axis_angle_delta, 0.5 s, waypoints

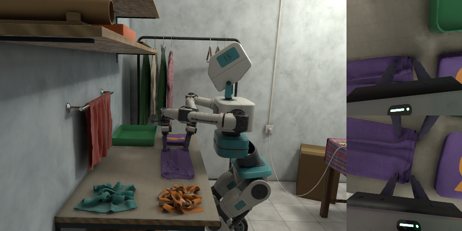R 318 -138 737, 20 9 -98, 6 -100 -8, 47. L 462 -127 734, -1 6 -100, 4 -100 -6, 56. Base. Camera 407 1674 1349, 0 -98 -20, -100 -1 3

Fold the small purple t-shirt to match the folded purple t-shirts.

right position: 0.0 1.1 -0.2; rotation: 0.99 0.15 -0.06 0.4; gripper: 2.4
left position: 0.0 1.1 -0.3; rotation: 0.80 0.00 -0.59 0.2; gripper: 3.5
base: 0.0 0.0 0.0
